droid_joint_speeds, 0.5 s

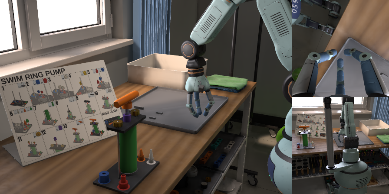R joints 17 10 124 5 45 -11, 308 -95 76, -16 6 -99, 97 -17 -17, 22, tips 0 -19 147, 17 9 147, -17 10 147. Torso joints 144. Base. Camera 119 1156 565, 30 -90 -32, -95 -31 0

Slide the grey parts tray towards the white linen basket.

[0.03, -0.37, -0.22, -0.03, 0.59, 0.02, 0.85, 0.000, 0.000, 0.000, -0.003, -0.001, -0.001, 0.000, 0.000, 0.000, 0.000, 0.000, 0.000, 0.000]
